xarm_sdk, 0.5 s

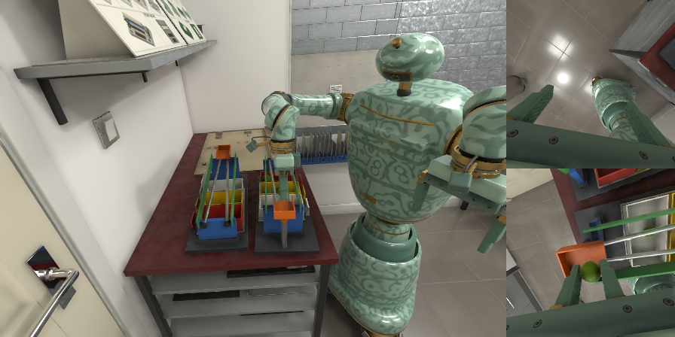R 556 18 193, 7 14 -99, -46 -87 -16, 29. L 384 332 249, 1 0 -100, 0 -100 0, 110. Base. Camera 848 488 592, -35 -79 -50, -90 43 -6
right.set_servo_cartesian([556.3, 17.8, 192.8, -170.7, 0.1, -27.6])
right.set_gripper_position(222)
left.set_servo_cartesian([383.6, 331.8, 249.3, 180.0, -0.5, 0.0])
left.set_gripper_position(850)
base.move(0.0, 0.0, 0.0)

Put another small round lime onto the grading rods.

right.set_servo_cartesian([560.4, 22.7, 161.4, -170.2, -0.2, -27.8])
right.set_gripper_position(203)
left.set_servo_cartesian([383.7, 331.3, 249.5, 179.9, -0.5, 0.0])
base.move(0.1, 0.0, 0.0)
